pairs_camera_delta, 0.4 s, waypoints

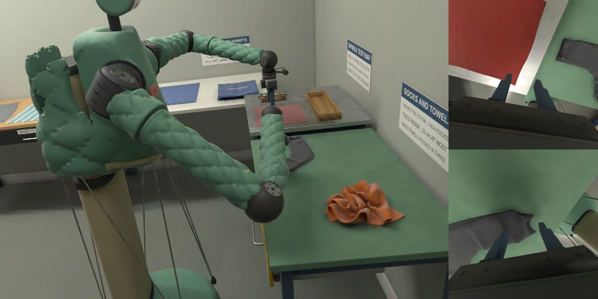R 209 61 1585, 12 90 43, -78 35 -52, 62. L 234 -238 1919, 12 90 42, 9 42 -91, 47. Base. Camera 1617, -11 -90 -43

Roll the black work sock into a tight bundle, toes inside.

R: position x=+4 y=+27 z=+13 rotation rx=+1.9 ry=+0.2 rz=-1.9 grip=-12 | L: position x=-1 y=+0 z=+1 | base forward=+0 left=+0 turn_left=+0.0
